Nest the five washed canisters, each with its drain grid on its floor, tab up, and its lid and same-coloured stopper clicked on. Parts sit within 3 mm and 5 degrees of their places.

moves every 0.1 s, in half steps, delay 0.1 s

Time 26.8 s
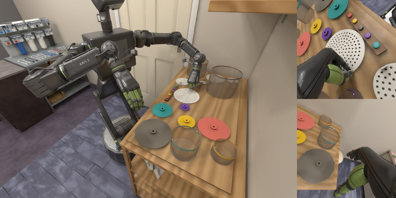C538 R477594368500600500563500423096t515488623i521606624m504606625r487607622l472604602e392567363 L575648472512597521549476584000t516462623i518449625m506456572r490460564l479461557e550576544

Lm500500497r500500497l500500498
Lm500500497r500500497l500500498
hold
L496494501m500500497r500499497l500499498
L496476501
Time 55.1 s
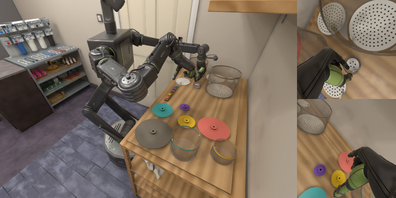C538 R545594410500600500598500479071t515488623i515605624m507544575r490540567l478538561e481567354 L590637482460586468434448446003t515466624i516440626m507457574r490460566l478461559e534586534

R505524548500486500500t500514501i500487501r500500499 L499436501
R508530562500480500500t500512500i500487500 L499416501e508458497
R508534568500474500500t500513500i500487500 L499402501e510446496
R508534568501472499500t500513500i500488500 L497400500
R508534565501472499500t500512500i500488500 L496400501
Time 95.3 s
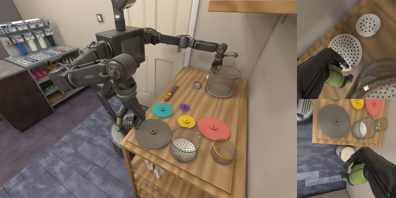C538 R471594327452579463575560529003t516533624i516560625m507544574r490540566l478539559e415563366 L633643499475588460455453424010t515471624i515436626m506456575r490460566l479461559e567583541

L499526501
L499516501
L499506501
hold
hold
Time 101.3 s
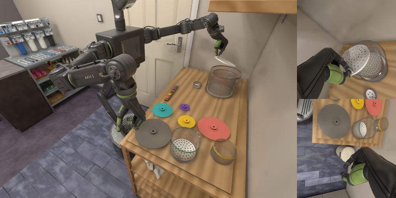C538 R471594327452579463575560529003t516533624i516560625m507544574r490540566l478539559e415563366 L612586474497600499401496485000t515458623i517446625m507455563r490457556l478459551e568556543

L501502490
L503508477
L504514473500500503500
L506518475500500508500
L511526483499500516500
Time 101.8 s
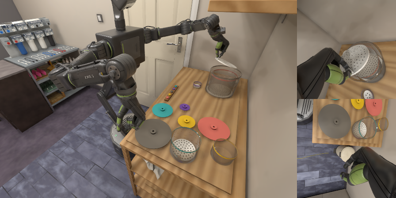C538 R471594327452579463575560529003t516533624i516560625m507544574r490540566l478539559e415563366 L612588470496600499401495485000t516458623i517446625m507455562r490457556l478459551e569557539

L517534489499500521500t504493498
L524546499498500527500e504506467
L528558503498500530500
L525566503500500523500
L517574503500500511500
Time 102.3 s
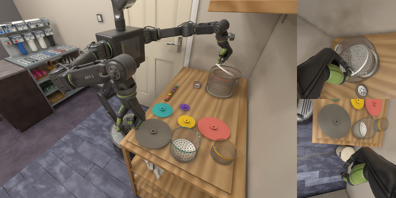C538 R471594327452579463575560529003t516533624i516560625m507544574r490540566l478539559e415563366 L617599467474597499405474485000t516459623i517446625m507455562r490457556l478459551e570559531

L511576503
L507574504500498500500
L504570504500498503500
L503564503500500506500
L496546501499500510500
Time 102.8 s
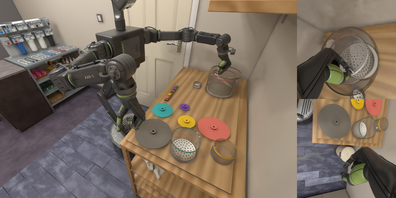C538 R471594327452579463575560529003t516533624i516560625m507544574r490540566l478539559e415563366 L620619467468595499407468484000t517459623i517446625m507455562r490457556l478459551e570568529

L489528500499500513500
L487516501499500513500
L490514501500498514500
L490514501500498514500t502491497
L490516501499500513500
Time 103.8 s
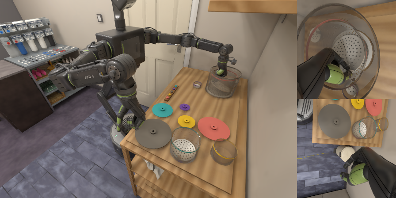C538 R471594327452579463575560529003t516533624i516560625m507544574r490540566l478539559e415563366 L615633466446584498417447483000t517461624i517448625m507455562r490457556l478459551e569575522

Lt502488496
hold
hold
L500498500
hold
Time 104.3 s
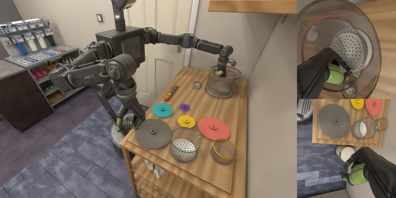C538 R471594327452579463575560529003t516533624i516560625m507544574r490540566l478539559e415563366 L615635467444583498418445483000t517461624i517448625m507455562r490457556l478459551e569576521

L500498497
L501498499
hold
hold
hold
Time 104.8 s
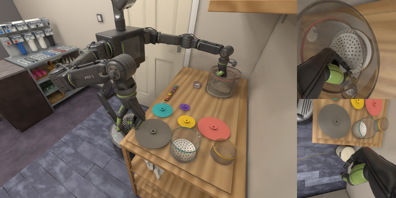C538 R471594327452579463575560529003t516533624i516560625m507544574r490540566l478539559e415563366 L615635466444583498418445483000t517461624i517448625m507455562r490457556l478459551e569576519

L499496501t501494498i501506498
L500494503t500501500i500501500
L503490503t500502500i500498500
L504484501t500504500i499496500
L504478501
L503474503
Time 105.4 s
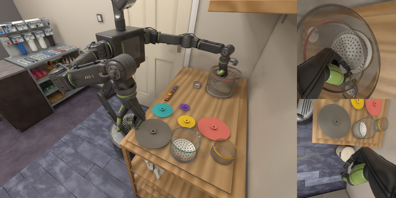C538 R471594327452579463575560529003t516533624i516560625m507544574r490540566l478539559e415563366 L617633466444583498418445483000t516465624i517445625m507455562r490457556l478459551e569575518

L504472504i500497500m500501505r500502504l500500503
L504474504t499501500i499497500m500501504r500501504l500501503
L503482503m500501508r500502507l501502506
Lm500500505
Li500499500m500499504r500500503l500500503
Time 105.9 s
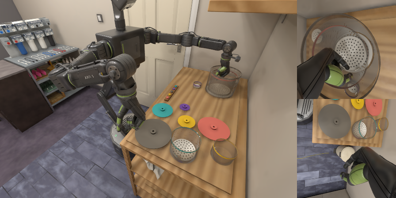C538 R471594327452579463575560529003t516533624i516560625m507544574r490540566l478539559e415563366 L618627466444583498418445483003t516467624i516441625m507457569r490459562l479460556e569572517

Lm500500502r500500502l500500502
Lm499500502r500500502
hold
Lm500500502r500500501l500500501
Lr500500501
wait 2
L497470503t500509500i499491500e501480496
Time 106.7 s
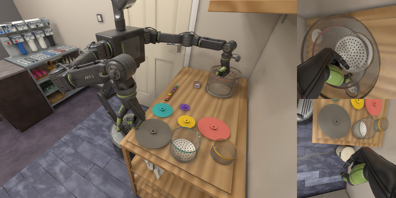C538 R471594327452579463575560529003t516533624i516560625m507544574r490540566l478539559e415563366 L618627466444583498418445483004t515467624i516440625m506456574r490460566l478461559e569572517

L497438503
L499410504
L497402503
L496406501
L496426501
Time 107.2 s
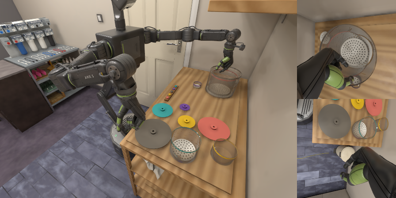C538 R471594327452579463575560529003t516533624i516560625m507544574r490540566l478539559e415562366 L618608466445583497418445483017t515475624i515431625m507456574r490460566l478461560e569564517

L497458503
hold
hold
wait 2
B500500499
B499503490
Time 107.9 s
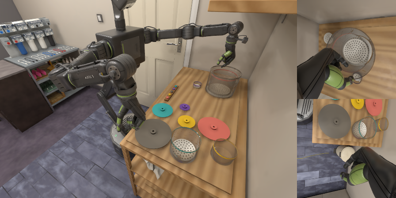C538 R471594327452579463575560529003t516533624i516560625m507544574r490540566l478539559e415562366 L618601466444583498418445483017t515476624i515431625m507456574r490460566l478461560e568559515

B498507475
B497512457
L499498504499500501500 B496515444
L499498504 B495518437
L499498504500500500500 B495518436
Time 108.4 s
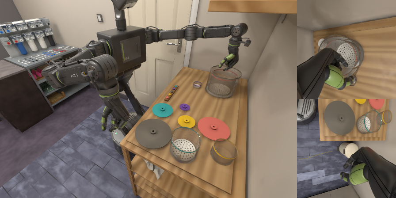C538 R454594329448579469578560520003t516533624i516560625m507544574r490540566l478539559e403562375 L616601451444583504417444493017t515476624i515431625m507456574r490460566l478461560e572559505

B495516441
B496513452
B497509467
B499504485
hold
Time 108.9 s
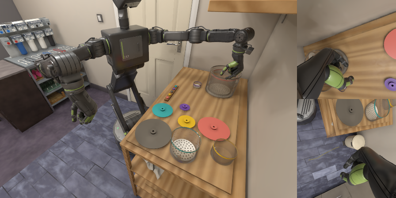C538 R425594339443579479580559505003t516533624i516560625m507544574r490540566l478539559e384562394 L608601427446583515417444509017t515476624i515431625m507456574r490460566l478461560e575559488

hold
hold
hold
hold
hold
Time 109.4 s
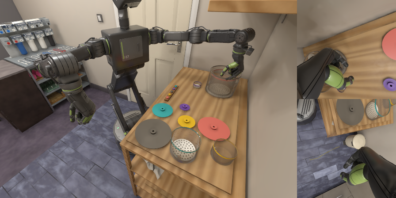C538 R425594339442579480580560505003t516533624i516560625m507544574r490540566l478539559e384562394 L607601426446583515417444509017t515476624i515431625m507456574r490460566l478461560e575559488

hold
hold
L514488520500500497500
L531478540499502496500
L551482560497502492500
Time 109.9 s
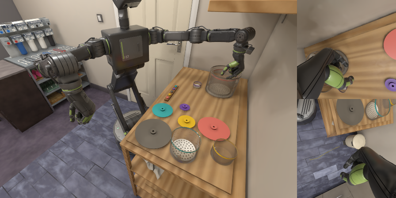C538 R425594339442579480580560504003t516533624i516560625m507544574r490540566l478539559e384562394 L610600428447584515417446509017t515476624i515431625m507456574r490460566l478461560e575559489

L563494572496502490500
L570502579496502487500
L569506578494504486500
L568508577496504484500
L566510578494504483500e515506567
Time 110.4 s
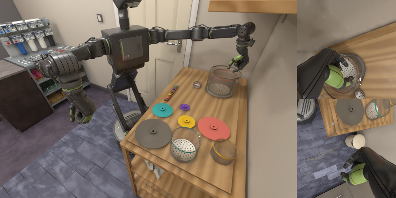C538 R425594339442579479580560504003t516533624i516560625m507544574r490540566l478539559e384562394 L628600447457589513412455514017t515476624i515431625m507456574r490460566l478461560e582560504

L566510578494504483500
L566508578494504480500
L568510577494504480500
L568512577493504482500
L566516575493504482500
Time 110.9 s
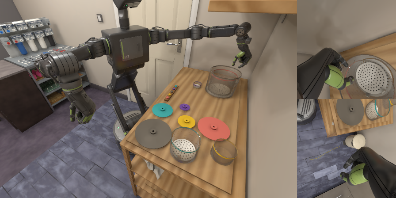C538 R425594339442579479580560504003t516533624i516560625m507544574r490540566l478539559e384563394 L647603467473596509406471519017t515476624i515431625m507456574r490460566l478461560e585562521

L563522575493504482500
L561534570493502482500
L556550565494502483500
L546566555494502483500e497522534
L537578545494502483500e497524531
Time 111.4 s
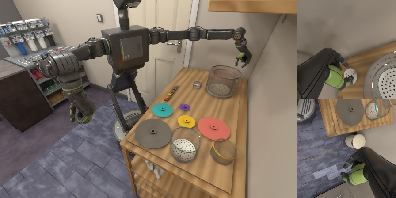C538 R425594339442579479580560504003t516533624i516560625m507544574r490540566l478539559e384563394 L665613485488599504404487523017t515476624i515431625m507456574r490460566l478461560e585567533

L525588531494502486500
L517594523496502487500
L507582513496502490500
L501564507497502492500
L499534501499500496500
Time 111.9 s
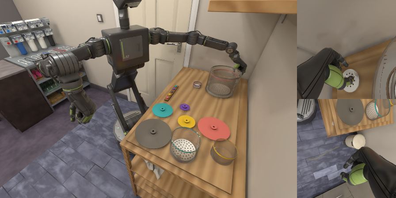C538 R425594339442579479580560504003t516533624i516560625m507544574r490540566l478539559e384563394 L671637491499600500403499526017t515476624i515431625m507456574r490460566l478461560e584575538

L497510500
hold
hold
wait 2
L496494499
hold
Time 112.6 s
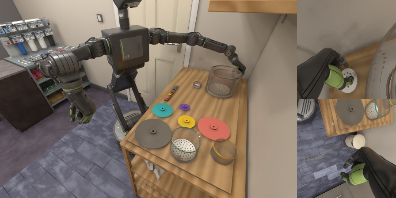C538 R425594339442579479580560504003t516533624i516560625m507544574r490540566l478539559e384562394 L671640491500600500403500526017t515476624i515431625m507456574r490460566l478461560e584577538

hold
hold
L499512504
L500524508
L500530508500502500500
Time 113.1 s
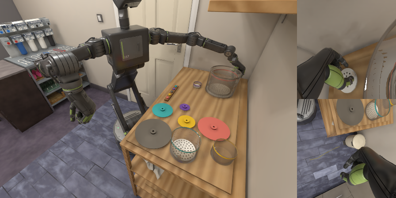C538 R425594339442579479580560504003t516533624i516560625m507544574r490540566l478539559e384562394 L671642492500600500403500526017t515476624i515431625m507456574r490460566l478461560e584577538

L500528506
L497522503
L499512501
L497504500
hold
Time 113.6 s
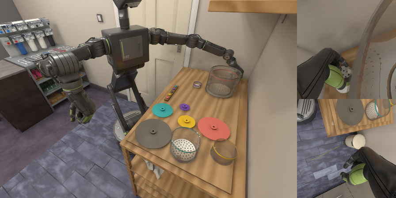C538 R425594339442579479580560504003t516533624i516560625m507544574r490540566l478539559e384562394 L671648493500600500404500526017t515476624i515431625m507456574r490460566l478461560e584580536

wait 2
Lt500495500i500504500
hold
Lt500495500
Lt500496500i500504500
Lt499496500
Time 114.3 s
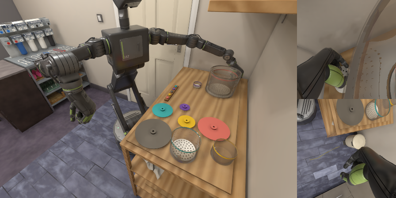C538 R425594339442579479580560504003t516533624i516560625m507544574r490540566l478539559e384562394 L671648493500600500404500526011t515471624i515434625m507456574r490460566l478461560e584580536

Lt499496500i500504500
Lt500496500i501504500
Lt500496500i500504500
Lt500498499i500502499
L497496500t501492497i501507497m500500498r500500498l501500498
Lt501487496i502512496m500500497r500500497
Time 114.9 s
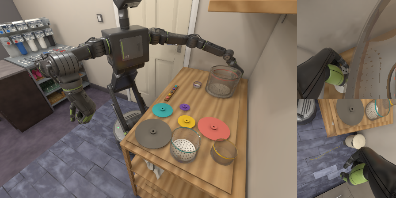C538 R425594339442579479580560504003t516533624i516560625m507544574r490540566l478539559e384562394 L671648493500600500404500526004t515467625i515438626m507456574r490460566l478461560e584580536

Lt501486496i502512496m500500497l501500497
L499496501i502512496m500500497r500500497
Li502513496m500500497r500500497l501500498
Lm500500497r500500497l500500498
Lm500500497r500500497l500500498
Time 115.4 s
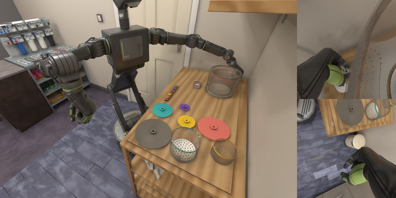C538 R425594339442579479580560504003t516533624i516560625m507544574r490540566l478539559e384562394 L671648493500600500404500526002t515465624i516439625m507456570r490460562l479461556e584580536

hold
L493496501501506499500m500500497r500499497l500499498
L487496504501516499500
L482496510500524500500m500500497l500499498
L479498513500530500500t502487496r499499498
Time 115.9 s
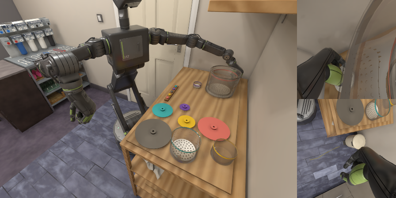C538 R425594339442579479580560504003t516533624i516560625m507544574r490540566l478539559e384562394 L670648493500600501405500532003t515465624i516439625m507456565r490459558l479460553e583580538

L476498513500532500500
L476496513500532500500m500499499r500499499l500499499
L479496513500534500500
L477496511500534500500
L477496514500534500500
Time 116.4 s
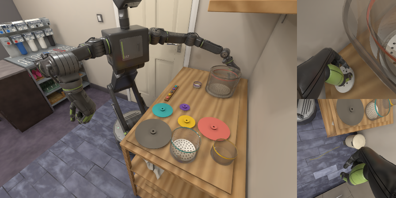C538 R425594339442579479580560504003t516533624i516560625m507544574r490540566l478539559e384562394 L665648496500600501418500558003t515465624i516439625m507455563r490458556l478458551e582579546

L477496514500534500500
L480496514500532500500
L483496514499528499500
L487498510500520500500
hold
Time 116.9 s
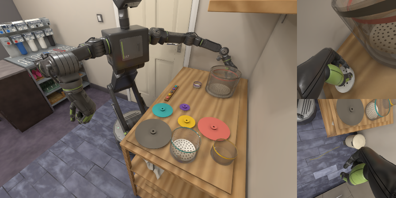C538 R425594339442579479580560504003t516533624i516560625m507544574r490540566l478539559e384562394 L660648499501600500438500579003t515465624i516439625m507455563r490458556l478458551e581579550

hold
L497496500
hold
Lt501493498i501506498
Lt501500500i500501500
Lt500502500i500498500
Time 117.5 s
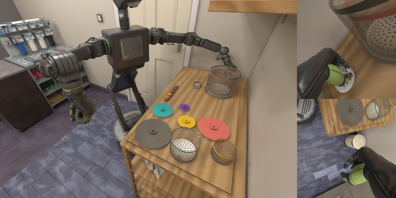C538 R425594339442579479580560504003t516533624i516560625m507544574r490540566l478539559e384562394 L659648500500600500441500581003t515465624i516439625m507455563r490458556l478458551e581580550

Lt500504500i500496500
Lt500509500i500492500m500500502r500501502l500501501
L497496500m500499504r500503503l500500503
Li500496500m499500506r500501506l500501503
Lm499500506l501502506
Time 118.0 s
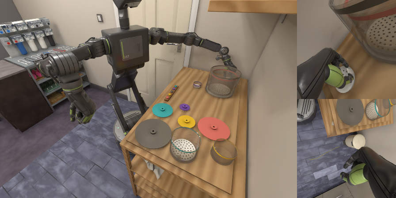C538 R425594339442579479580560504003t516533624i516560625m507544574r490540566l478539559e384562394 L659648500500600500441500581016t515474624i515431625m507455565r490459558l478459552e581580550

Lm500501505r500500503
Lr500500502l500500503
Lm500500502r500500502l500500502
Lm500500502r500500502
Lr500500502
L497486500t500495500i500504500m500501502r500500502
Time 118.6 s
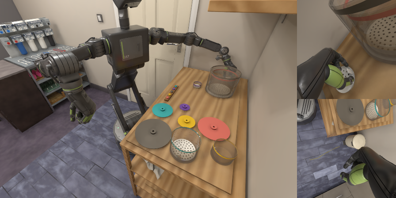C538 R425594339442579479580560504003t516533624i516560625m507544574r490540566l478539559e384562394 L659648500500600500441500581018t515476624i516430625m506455572r490460564l478461559e581580550

L497464500500498500500
L499456501501484501500i500504500
L499468501504460504500t500494499i500505499
L497482500504446507500t502480494i503519494m500500497r500500498l501500498
L499488499504440507500t500493498i500507498m500500499r500500499l501500500
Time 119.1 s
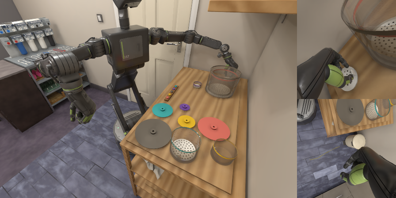C538 R425594339442579479580560504003t516533624i516560625m507544574r490540566l478539559e384562394 L659641500498600502431497572009t515470624i516435625m506456574r490460566l478461559e580576553

L500492500504438507500t501485495i502514495m500500497r500500498l500500498
L500494500503438508500t499512503i498490503m500500502r500500501l500500501e509490483
L499492501503438508500
L499490501501438510500i498490503
L500494503501438510500l500500501
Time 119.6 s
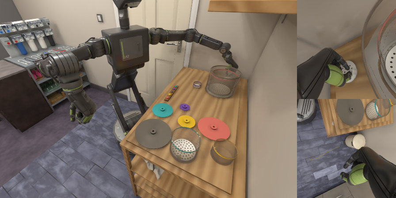C538 R425594339442579479580560504003t516533624i516560625m507544574r490540566l478539559e384563394 L659640500490599502404489524003t515466623i516440624m507457574r490460565l479461559e581573551

L500494503500438508500
L499492501499440510500
L497492503497440508500
L499496504497442508500
L497498506496444507500
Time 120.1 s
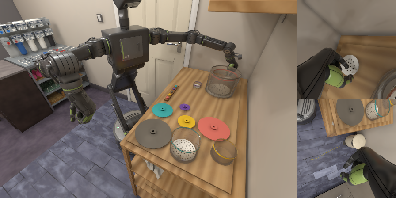C538 R425594339442579479580560504003t516533624i516560625m507544574r490540566l478539559e384563394 L659638500482598494407481469010t515471624i515436625m507456574r490460566l479461560e583575542

L496500504497458506500
L497498503499480504500
hold
hold
hold
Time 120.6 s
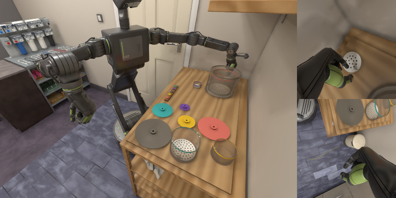C538 R425594339442579479580560504003t516533624i516560625m507544574r490540566l478539559e384563394 L659638501480597486421476443010t515471624i515436625m507456574r490460566l479461560e584576536

L499514499
L499532499
L499540499501498499500
L500534500
L499526501
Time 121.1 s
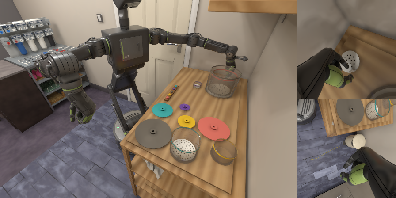C538 R425594339442579479580560504003t516533624i516560625m507544574r490540566l478539559e384563394 L659644500481597486421476443010t515471624i515436625m507456574r490460566l479461560e584578534

L497516500
hold
hold
hold
Lt500495500i501504500
L499498501
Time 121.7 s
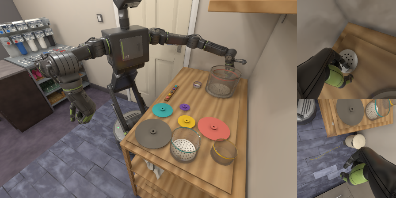C538 R425594339442579479580560504003t516533624i516560625m507544574r490540566l478539559e384563394 L659649500481597486422476443010t515471624i515436625m507456574r490460566l479461560e584580532

Lt499495500i500504500
Lt500496500i500504500
Lt500496500i500504500
Lt500496500i500505500
Lt500496500i501505500
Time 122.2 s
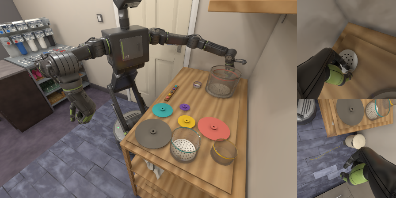C538 R425594339442579479580560504003t516533624i516560625m507544574r490540566l478539559e384563394 L660649500481597486422477443000t515464624i516442625m507456574r490460566l479461560e584580532

Lt500496500i501505500
Lt500498500i500502500
Lt500496498i500505498m500500499l500500499
Lt501493497i501507497m500500497r500500497l500500497
Ll501500497
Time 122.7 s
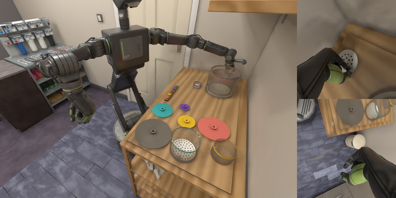C538 R425594339442579479580560504003t516533624i516560625m507544574r490540566l478539559e384563394 L660649500481597486422477443000t515462625i516446626m507456574r490460566l479461559e584580532

Lt500492498i501507498m500500497r500500497
Lm500500497r500500497l501499498
Lm500500497l500500498
Li501508497m500500497r500500497l500500498
Lt501492497m500500497l500500498
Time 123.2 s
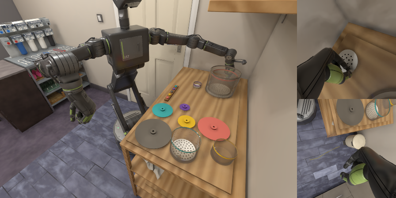C538 R425594339442579479580560504003t516533624i516560625m507544574r490540566l478539559e384563394 L660649500481597486422477443000t515461624i516446626m507456569r491460561l479460555e584580532

L497486500
L497466500m500500497r499499498l500499498
L499442501
L497424503
L496412499t501493498m500499499r500498499l500499500
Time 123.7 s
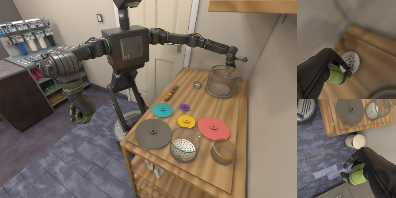C538 R425594339442579479580560504003t516533624i516560625m507544574r490540566l478539559e384563394 L660643500481597486421477443000t515460624i516447626m507456565r490459558l479460553e584578534

L493408496
L490410490
L487412484e504470493
L483416474499502501500e503470489
L479418467499506501500e503472486
